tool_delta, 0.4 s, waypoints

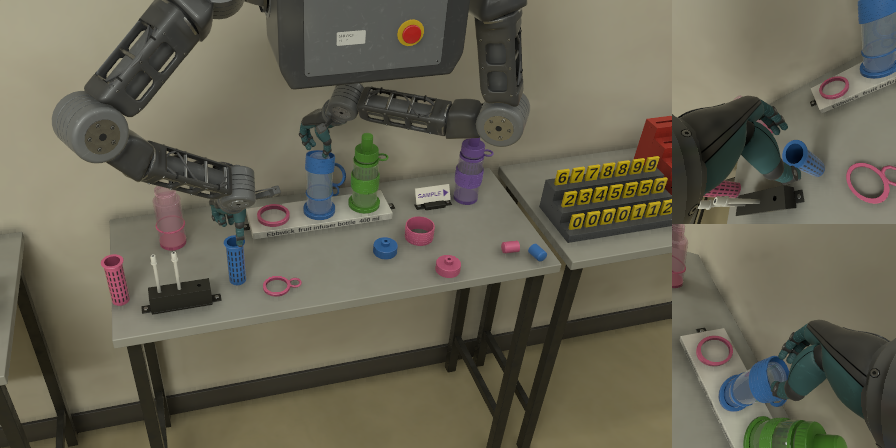R -30 994 1569, 8 99 13, -68 -4 73, 39, tips 16 22 123, 23 75 125, 6 77 124, -10 42 58. L -221 1059 1317, 0 100 0, 45 0 -89, 66, tips 15 -7 124, 24 -87 125, 7 -87 125, -10 -41 66. Base. Camera 1213, 1 62 79, 100 -1 0

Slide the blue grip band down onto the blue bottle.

R500500500500500500493t499502501i500495501m500496501r500498508 L500500500500500500501t500499500i500501500m500500500r500501500 B500500500
